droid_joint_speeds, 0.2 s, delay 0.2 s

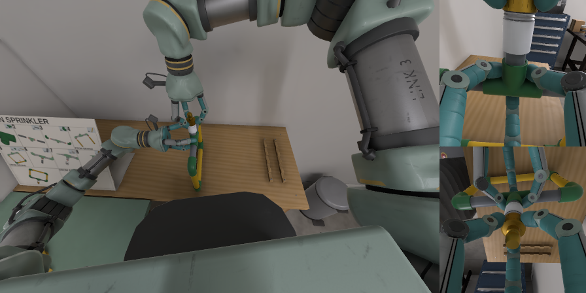R joints 120 6 -108 91 -85 92 -90, 448 42 291, -3 1 -100, 75 -66 -3, 22, tips 0 -18 146, 17 9 146, -16 11 146. L joints 38 41 -46 100 -61 63 -151, 449 46 202, -7 -100 -3, -83 4 56, 29, tips 0 23 146, 20 -8 146, -20 -12 145. Torso joints 377. Base. Head -7 53. Camera 99 -7 604, 60 -7 -80, -12 -99 0

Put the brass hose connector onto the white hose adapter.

[0.05, -0.03, -0.05, 0.02, 0.02, -0.04, 1.92, 0.94, 0.000, 0.000, 0.000, 0.000, 0.000, 0.000, -0.005, -0.006, 0.005, 0.00, 0.00, 0.00, 0.00, 0.00, 0.00, 0.00, 0.90, 0.000, 0.000, 0.000, 0.000, 0.000, 0.000, 0.000, 0.000, 0.000, 0.000, 0.000, 0.000, 0.00, 0.00, 0.00]
